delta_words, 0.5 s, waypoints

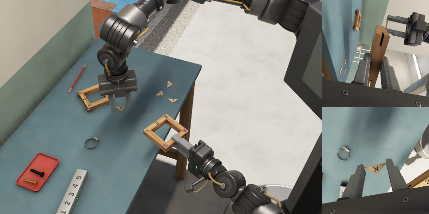R -122 849 814, 1 100 0, 98 -1 22, 38. L 54 889 700, -69 0 72, 0 -100 0, 19. Camera 1014, 1 73 69, 100 -1 0

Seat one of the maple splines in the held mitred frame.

R left 17 up 23 away 27 tipaway 2 cw 57 tipright 2 close 10 L left 37 away 55 close 19
